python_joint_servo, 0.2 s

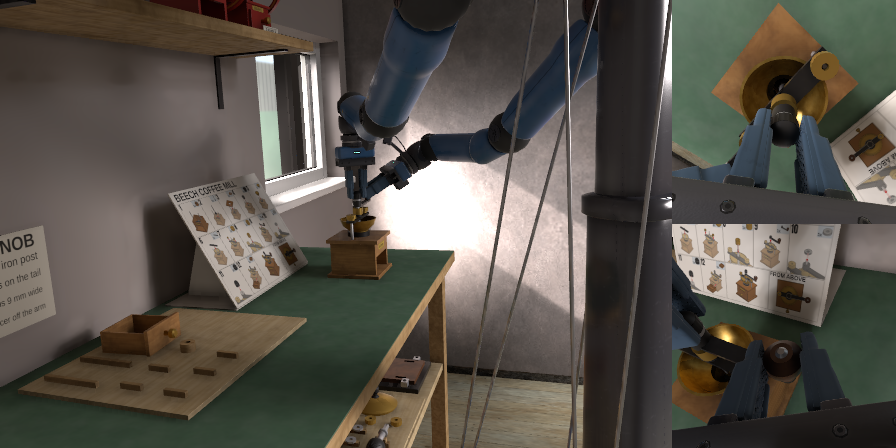R joints 6 44 45 60 -77 96, 740 -93 1002, 30 82 -50, 94 -34 1, 29. L joints -22 56 45 0 -101 2, 675 -19 1013, 0 0 -100, 33 94 0, 23. Torso joints 725. Base. Camera -627 824 1219, 85 -50 -18, -52 -85 -6
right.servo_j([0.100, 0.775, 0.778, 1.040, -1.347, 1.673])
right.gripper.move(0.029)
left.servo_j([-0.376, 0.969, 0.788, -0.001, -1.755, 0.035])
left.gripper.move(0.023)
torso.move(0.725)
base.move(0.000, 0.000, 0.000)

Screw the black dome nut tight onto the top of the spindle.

right.servo_j([0.100, 0.777, 0.775, 1.041, -1.346, 1.674])
right.gripper.move(0.023)
left.servo_j([-0.375, 0.971, 0.783, 0.000, -1.752, -0.437])
left.gripper.move(0.000)
